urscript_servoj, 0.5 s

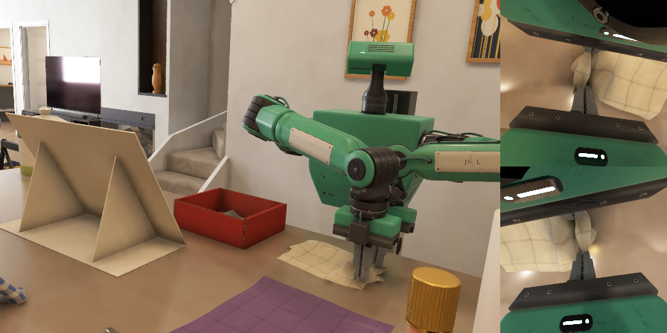R joints 104 -13 -107 58 -65 82 68, 598 196 941, -4 0 -100, 1 100 0, 2. L joints 105 50 -102 124 85 -80 74, 515 197 939, 23 0 -97, -1 -100 0, 3. Torso joints 551. Base. Camera 1329 427 1286, -81 -55 -20, -57 82 6
servoj([1.8216, -0.2346, -1.8591, 1.0113, -1.1428, 1.4278, 1.1870]) # right
rq_move(250) # right
servoj([1.8359, 0.8664, -1.7825, 2.1614, 1.4857, -1.4019, 1.2862]) # left
rq_move(249) # left
set_torso([0.551])
set_base([0.000, 0.000, 0.0000])

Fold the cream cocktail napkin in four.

servoj([1.8177, -0.2342, -1.8617, 1.0123, -1.1454, 1.4242, 1.1870]) # right
rq_move(244) # right
servoj([1.8310, 0.8664, -1.7841, 2.1593, 1.4816, -1.3989, 1.2853]) # left
rq_move(255) # left
set_base([0.000, 0.000, -0.0003])
